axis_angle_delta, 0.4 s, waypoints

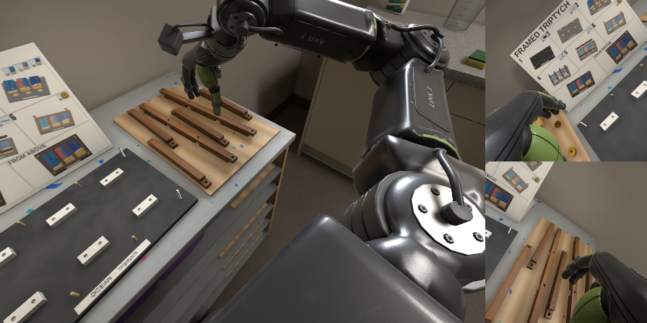R 441 -262 211, -1 0 -100, 100 1 -1, 66, tips 15 6 124, 24 87 125, 6 87 126, -10 40 66, -21 39 60. L 438 273 215, 1 0 -100, -100 0 -1, 96, tips 15 12 123, 21 -106 124, 4 -106 125, -13 -107 122, -28 -104 102. Base. Head -41 50. Camera 79 -51 496, 48 -43 -77, -66 -75 0

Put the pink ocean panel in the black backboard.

right position: 0.0 0.0 0.0; gripper: 6.6; thumb: 0.0 0.0 0.0; index: 0.0 0.0 0.0; middle: 0.0 0.0 0.0; ring: 0.0 0.0 0.0; little: 0.1 0.0 -0.1
left position: 0.0 0.0 0.0; rotation: -0.30 -0.92 0.25 0.1
base: 0.4 1.4 -6.9
head: 0.1 0.0
